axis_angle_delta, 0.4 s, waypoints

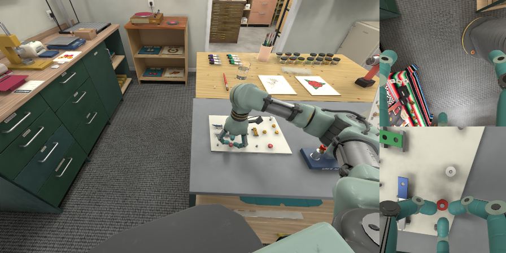R 459 -328 31, 0 0 -100, -79 62 0, 19, tips 0 -18 133, 15 8 133, -15 9 133. L 336 444 397, 0 0 -100, 0 -100 0, 142, tips 0 82 147, 71 -41 147, -71 -41 147. Base. Head -18 45. Camera 102 -25 566, 67 -22 -71, -31 -95 0

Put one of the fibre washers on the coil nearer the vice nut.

right position: 0.0 0.0 -1.6; rotation: 0.75 -0.13 -0.65 0.6; gripper: 2.0; thumb: 0.0 0.0 0.0; index: 0.1 0.0 0.0; middle: 0.0 0.0 0.0
left position: 0.0 0.0 0.0; rotation: 0.16 -0.98 0.08 0.1
base: 0.0 0.0 0.0
head: 0.1 0.0
